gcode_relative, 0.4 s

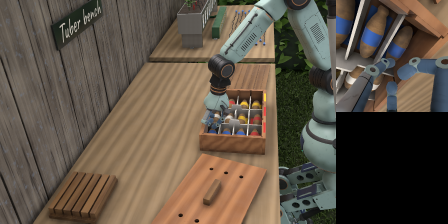R 356 269 58, 14 3 -99, 97 18 14, 10, tips 0 -2 148, 17 9 109, -16 9 108. Base. Camera -30 1434 846, 38 -77 -50, -91 -40 -9

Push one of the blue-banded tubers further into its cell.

G91 G1 X1.6 Y-8.1 Z7.9 A-0.5 B0.0 C1.0 S9.3
M100 (thumb) 0.0 1.0 -0.8
